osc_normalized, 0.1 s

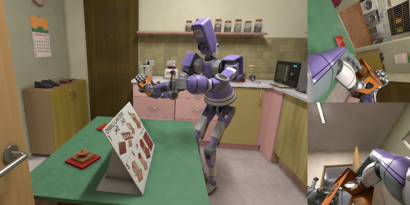R 622 -172 1090, 41 91 0, 45 -20 87, 0, tips 15 39 124, 21 50 125, 5 50 125, -12 47 122. L 648 -15 1080, -40 -91 5, -78 37 51, 33, tips 15 -23 124, 21 -71 125, 4 -71 125, -12 -71 122. Base. Camera 1500 987 1303, -62 -74 -25, -77 64 2

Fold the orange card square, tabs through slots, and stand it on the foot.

[0.000, 0.000, 0.000, 0.000, 0.000, 0.000, 1.00, 0.000, 0.000, 0.000, 0.000, 0.000, 0.000, 0.000, 0.000, 0.000, 0.000, 0.000, 0.000, 0.000, 0.000, 0.000, 0.000, 0.000, 0.000, 0.31, 0.000, 0.000, 0.000, 0.000, 0.000, 0.000, 0.000, 0.000, 0.000, 0.000, 0.000, 0.000, 0.017, -0.073, 0.017]
